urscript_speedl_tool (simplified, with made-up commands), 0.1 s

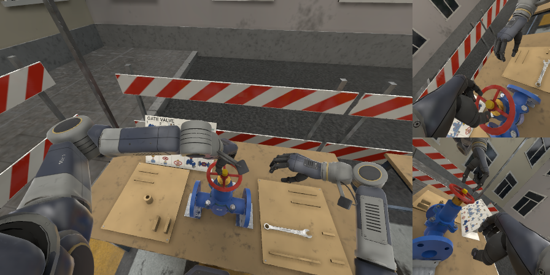R 271 515 322, -38 89 24, -75 -45 47, 40, tips 15 19 125, 21 74 125, 4 74 125, -12 75 122, -27 77 109. L 63 443 309, 0 100 0, -64 0 -77, 25, tips 15 -19 125, 15 -75 125, 6 -43 74, -10 -40 66, -21 -39 59. Base. Camera 1538, 0 70 71, 100 0 0

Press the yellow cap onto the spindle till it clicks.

right: speedl(in_tool([0.000, 0.000, 0.000, 0.00, 0.00, 0.00]), a=5)
right: rq_move(149)
right: set_thumb([0.000, 0.000, 0.000])
right: set_index([0.000, 0.000, 0.000])
right: set_middle([0.000, 0.000, 0.000])
right: set_ring([0.000, 0.000, 0.000])
right: set_little([0.000, 0.000, 0.000])
left: speedl(in_tool([0.000, 0.000, 0.000, 0.00, 0.00, 0.00]), a=5)
left: rq_move(189)
left: set_thumb([0.000, 0.000, 0.000])
left: set_index([0.000, 0.000, 0.000])
left: set_middle([0.000, 0.000, 0.000])
left: set_ring([0.000, 0.000, 0.000])
left: set_little([0.000, 0.000, 0.000])
set_base([0.000, 0.000, 0.00])
